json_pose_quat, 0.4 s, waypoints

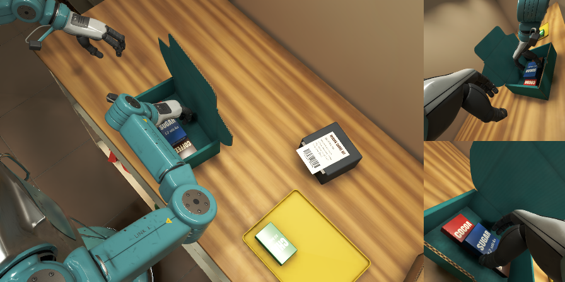R 500 4 838, 0 1 -100, 98 -21 0, 64, tips 15 7 124, 21 86 126, 4 86 126. L 502 229 952, 17 -19 -97, -66 71 -26, 40, tips 15 -19 125, 21 -74 125, 4 -75 125. Base. Camera 217 -461 1858, 29 31 -90, 71 -71 -2
{"right": {"position": [0.500, 0.004, 0.838], "rotation": [0.003, -0.779, -0.627, -0.001], "gripper": 0.064, "thumb": [0.015, 0.007, 0.124], "index": [0.021, 0.086, 0.126], "middle": [0.004, 0.086, 0.126]}, "left": {"position": [0.502, 0.229, 0.952], "rotation": [0.045, -0.362, 0.923, -0.123], "gripper": 0.040, "thumb": [0.015, -0.019, 0.125], "index": [0.021, -0.074, 0.125], "middle": [0.004, -0.075, 0.125]}, "base": [0.000, 0.000, 0.000]}

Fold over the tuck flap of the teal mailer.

{"right": {"position": [0.497, -0.010, 0.907], "rotation": [0.003, -0.779, -0.627, 0.000]}, "left": {"position": [0.502, 0.229, 0.955], "gripper": 0.041, "index": [0.021, -0.073, 0.125]}}
